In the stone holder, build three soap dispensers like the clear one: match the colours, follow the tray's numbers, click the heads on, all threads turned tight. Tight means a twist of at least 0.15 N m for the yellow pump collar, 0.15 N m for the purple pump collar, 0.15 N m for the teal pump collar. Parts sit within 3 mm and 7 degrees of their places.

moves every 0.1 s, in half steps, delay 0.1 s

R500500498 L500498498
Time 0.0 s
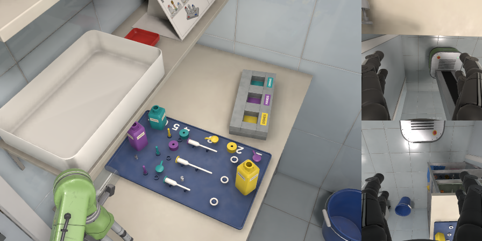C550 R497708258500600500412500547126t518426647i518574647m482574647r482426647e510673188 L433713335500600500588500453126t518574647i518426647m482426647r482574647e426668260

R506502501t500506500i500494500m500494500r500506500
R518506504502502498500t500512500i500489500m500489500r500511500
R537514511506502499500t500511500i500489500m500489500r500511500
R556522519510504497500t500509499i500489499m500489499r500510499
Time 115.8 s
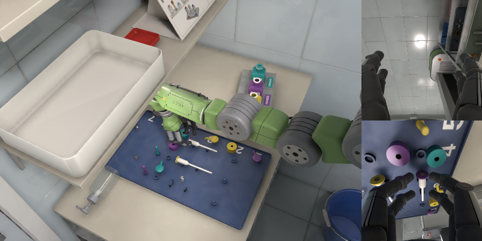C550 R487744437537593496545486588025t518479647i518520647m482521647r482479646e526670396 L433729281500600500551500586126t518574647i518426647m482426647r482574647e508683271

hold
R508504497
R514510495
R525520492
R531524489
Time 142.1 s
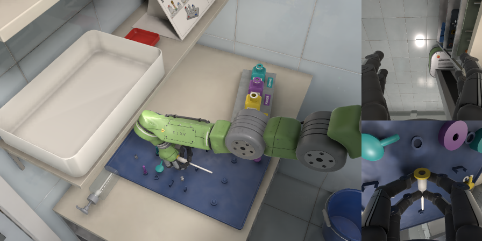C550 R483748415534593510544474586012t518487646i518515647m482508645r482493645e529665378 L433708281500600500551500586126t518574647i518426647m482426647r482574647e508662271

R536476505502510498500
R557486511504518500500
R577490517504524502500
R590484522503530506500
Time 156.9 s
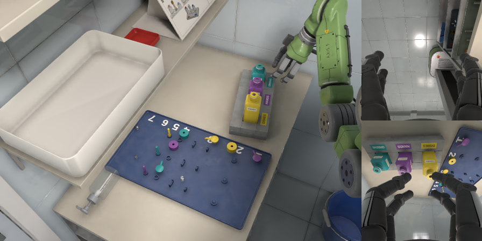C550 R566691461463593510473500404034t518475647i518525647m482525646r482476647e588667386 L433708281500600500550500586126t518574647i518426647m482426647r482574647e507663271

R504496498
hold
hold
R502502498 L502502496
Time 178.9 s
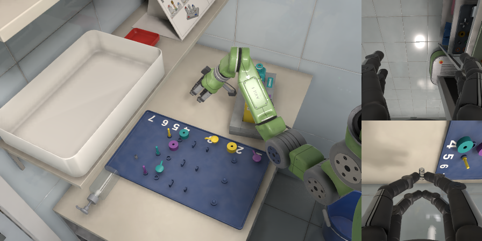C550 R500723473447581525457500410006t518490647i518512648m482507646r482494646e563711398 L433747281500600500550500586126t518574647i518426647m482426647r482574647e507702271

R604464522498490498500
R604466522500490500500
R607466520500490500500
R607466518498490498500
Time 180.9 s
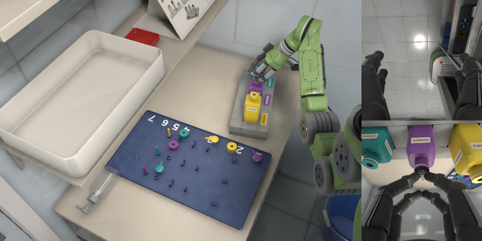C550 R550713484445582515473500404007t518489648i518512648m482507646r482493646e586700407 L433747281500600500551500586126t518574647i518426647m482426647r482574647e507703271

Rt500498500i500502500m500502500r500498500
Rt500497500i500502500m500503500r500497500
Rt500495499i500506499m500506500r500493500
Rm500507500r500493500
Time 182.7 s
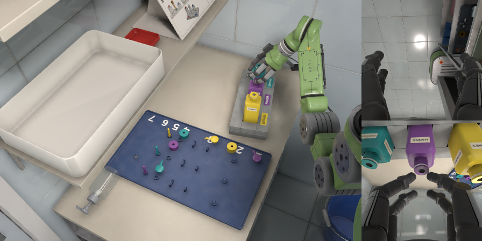C550 R550713483445582515473500404017t518483647i518517647m482517647r482484646e586700407 L433747281500600500551500586126t518574647i518426647m482426647r482574647e507703271

R509488495
R513478491r500499501
R507474487
R494478479500502500500r500499500
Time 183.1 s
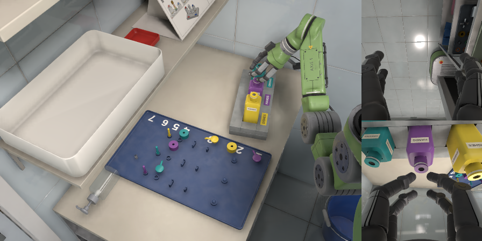C550 R552710482445582515473500404017t518483647i518517647m482517647r482483647e587698407 L433747281500600500551500586126t518574647i518426647m482426647r482574647e507703271

R469488471
R443500463500504500500
R422512455500504500500
R410520450500504500500
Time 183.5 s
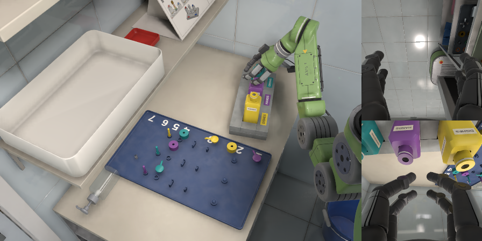C550 R543709476445582517471500404017t518483647i518517647m482517647r482483646e584701404 L433747281500600500550500586126t518574647i518426647m482426647r482574647e507703271

R406526449500504500500
R406528449500504502500
R404528449500504502500
R406528451500504500500
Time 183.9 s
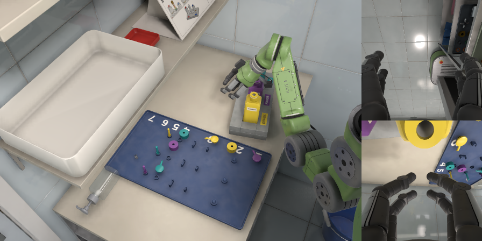C550 R523715466446582518468500405017t518483647i518517647m482517647r482483646e575708396 L433747281500600500551500586126t518574647i518426647m482426647r482574647e507703271

R406528451500504500500
R406528449500504502500
R404528449500504502500
R404528451500504502500
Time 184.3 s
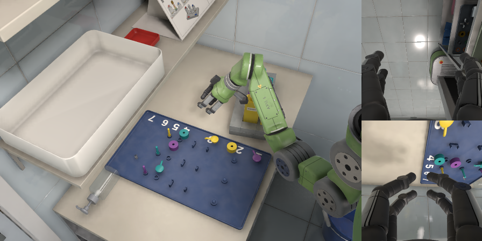C550 R502722455447582520465500406017t518483647i518517647m482517647r482483646e568714389 L433747281500600500551500586126t518574647i518426647m482426647r482574647e507703271

R406528451500504502500
R406528451500504500500
R406528451500504500500
R406528451500504502500
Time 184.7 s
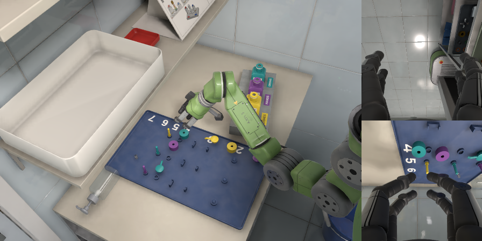C550 R481728445448582522462500408017t518483647i518517647m482517647r482483646e560717384 L433747281500600500551500586126t518574647i518426647m482426647r482574647e507703271

R406528451502504502500
R406528451502504502500
R408530449500504500500
R410532452500504500500
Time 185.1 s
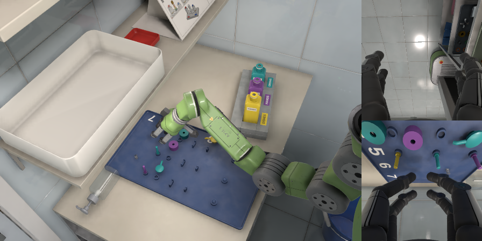C550 R460735435448582524459500409017t518483647i518517647m482517647r482483646e551717380 L433747281500600500551500586126t518574647i518426647m482426647r482574647e507703271

R418532454500504502500
R428530457500504502500
R449522469
R470512481
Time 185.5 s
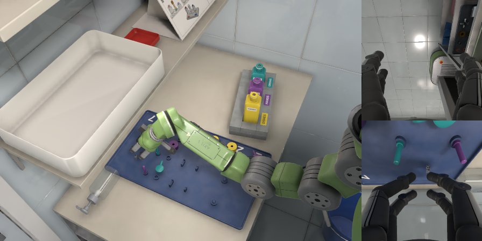C550 R443742425449582525456500410017t518483647i518517647m482517647r482483646e542715376 L433747281500600500551500586126t518574647i518426647m482426647r482574647e507703271

R489506493
hold
hold
hold
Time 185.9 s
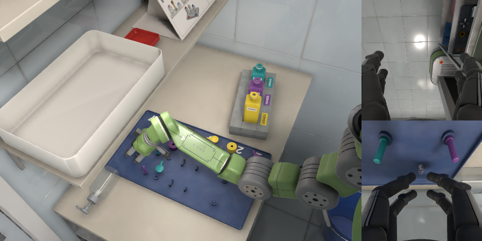C550 R440743423449582525456500410017t518483647i518517647m482517647r482483646e539714375 L433747281500600500551500586126t518574647i518426647m482426647r482574647e507703271

hold
R502498500500502500500
R500502500
R496506502
R491514505
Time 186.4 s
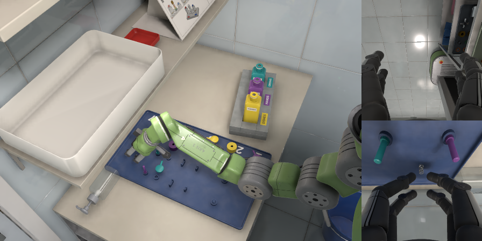C550 R440743423449582526455500411017t518483647i518517647m482517647r482483646e539714375 L433747281500600500550500586126t518574647i518426647m482426647r482574647e507703271

R485522509
R483524508
R487520507
R494510503
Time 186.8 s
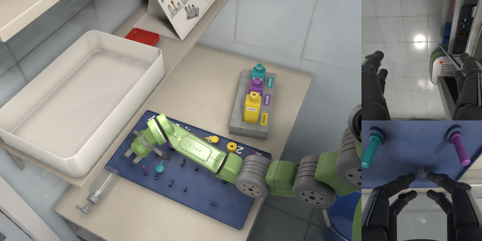C550 R436748425449582525455500411017t518483647i518517647m482517647r482483646e536713377 L433747281500600500551500586126t518574647i518426647m482426647r482574647e507703271

hold
hold
Rt500503500i500497500m500496500r500502500
Rt500506500i500495500m500494500r500504500
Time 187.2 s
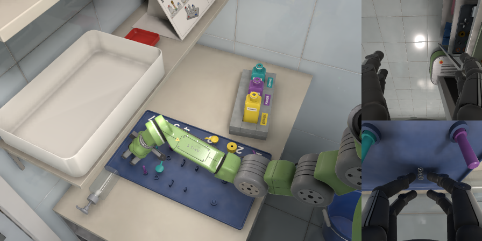C550 R436749425449582525455500411017t518483647i518517647m482517647r482483646e536713377 L433747281500600500551500586126t518574647i518426647m482426647r482574647e507703271

Rr500504500
Rt500506500i500495500m500494500r500505500
Rt500506500i500495500m500494500r500505500
Rt500500499i500500499m500494499r500505500
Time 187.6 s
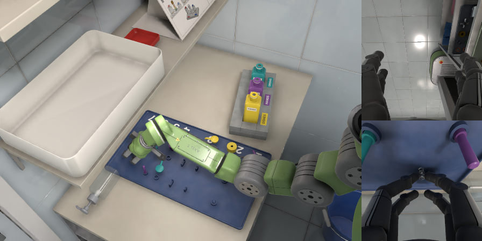C550 R436749425449582526455500411007t518489647i518513647m482510647r482488646e536713377 L433747281500600500551500586126t518574647i518426647m482426647r482574647e507703271

Ri500500499m500495499r500505500
Rr500505500
Rm500498500r500505500
Rt500504499i500495498m500496498r500504498
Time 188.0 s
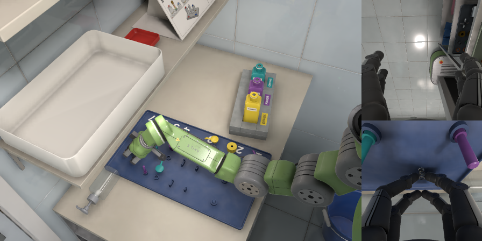C550 R436749425449582526455500411009t518488646i518513647m482506647r482492647e536713377 L433747281500600500551500586126t518574647i518426647m482426647r482574647e507703271

Ri500494498m500495497r500504497
Rm500494497
hold
hold
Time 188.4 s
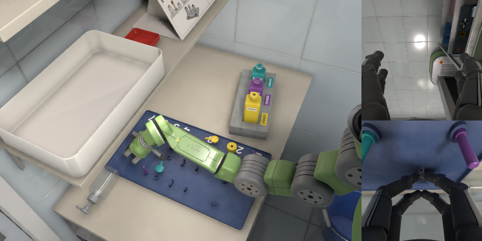C550 R436749425449582526455500411007t518489646i518512646m482505646r482492646e536713377 L433747281500600500551500586126t518574647i518426647m482426647r482574647e507703271

hold
hold
R504498502
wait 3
R502488500
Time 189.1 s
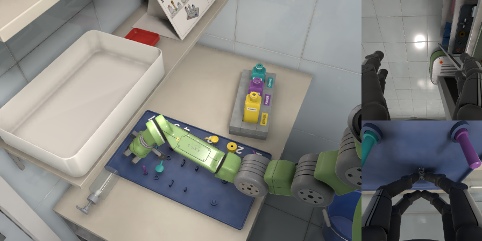C550 R436749426449582526455500411007t518489646i518512646m482505646r482492646e536713377 L433747281500600500551500586126t518574647i518426647m482426647r482574647e507703271

R506474501
R520458506500498500500
R539450512
R563450518500496500500
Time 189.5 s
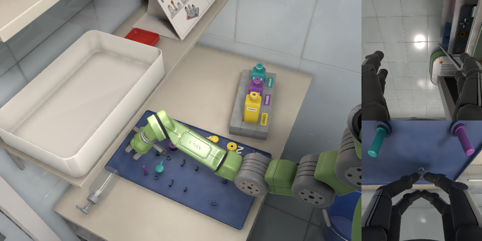C550 R438743427449582525456500410007t518489646i518512646m482505646r482492646e537712377 L433747281500600500551500586126t518574647i518426647m482426647r482574647e507703271

R582452524500496500500
R594456529500496500500
R598460531500496500500
R598462531500494500500
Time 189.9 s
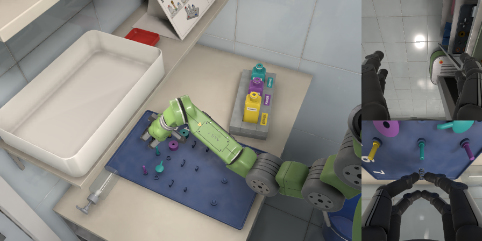C550 R456733432447582524458500409007t518489646i518512646m482505646r482492646e546715378 L433747281500600500551500586126t518574647i518426647m482426647r482574647e507703271

R598462531498494498500
R598464531498496498500
R598464531500496498500
R598464529500494498500
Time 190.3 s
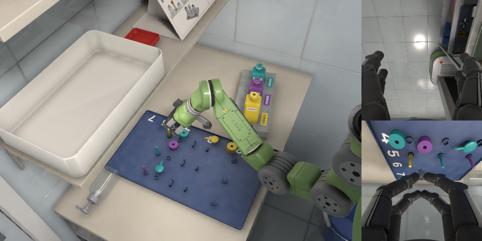C550 R476725438447582522462500408007t518489646i518512646m482505646r482492646e556717381 L433747281500600500550500586126t518574647i518426647m482426647r482574647e507703271

R600462529500494500500
R598464529500496500500
R598464531498496498500
R598464531498494498500
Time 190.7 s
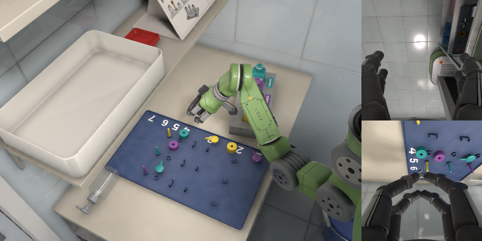C550 R499717446446582520466500406007t518489646i518512646m482505646r482492646e566715384 L433747281500600500550500586126t518574647i518426647m482426647r482574647e507703271

R598464529500494498500
R600466529500496498500
R600464531500496500500
R600466531500494500500
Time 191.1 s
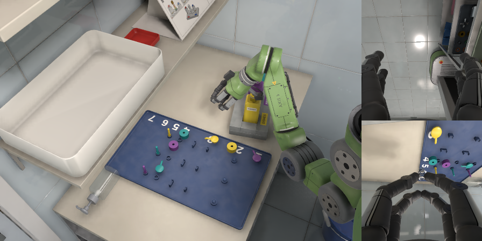C550 R517710451445582518469500405007t518489647i518512646m482505646r482492646e572711387 L433747281500600500550500586126t518574647i518426647m482426647r482574647e507703271

R598470529
R592476527500496498500
R582484524
R561490518500498500500t500504498i500496499
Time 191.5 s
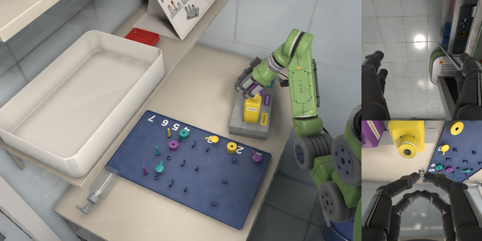C550 R537704458445582516472500404007t518489647i518512646m482505646r482492646e580705390 L433747281500600500550500586126t518574647i518426647m482426647r482574647e507703271

R535496509500498500500
R516498503
hold
hold
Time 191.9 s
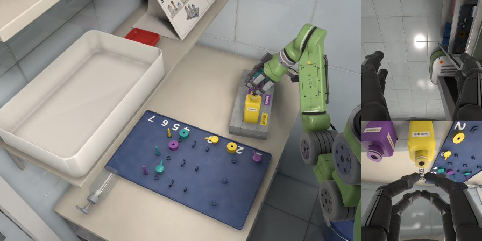C550 R544704460444582515473500404006t518490646i518513647m482505646r482492646e584702391 L433747281500600500550500586126t518574647i518426647m482426647r482574647e507703271

hold
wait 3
R502500496
hold
hold
